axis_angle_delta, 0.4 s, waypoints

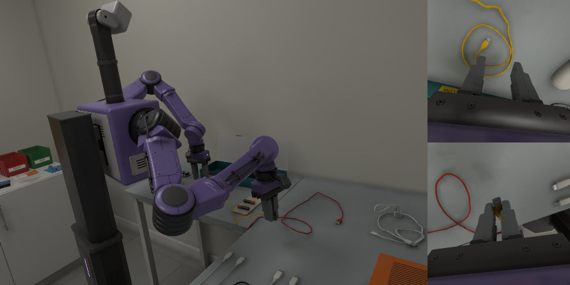R 285 -462 96, 2 -5 -100, -100 5 -2, 14. L 370 10 81, -1 -1 -100, -33 94 0, 42. Base. Camera -336 -1012 573, 60 76 -26, 76 -64 -12

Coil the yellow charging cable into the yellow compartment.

right position: 0.0 0.0 0.0; gripper: 0.0
left position: -1.3 1.1 0.4; rotation: 0.01 0.00 1.00 50.8; gripper: 3.9
base: 0.0 0.0 0.0
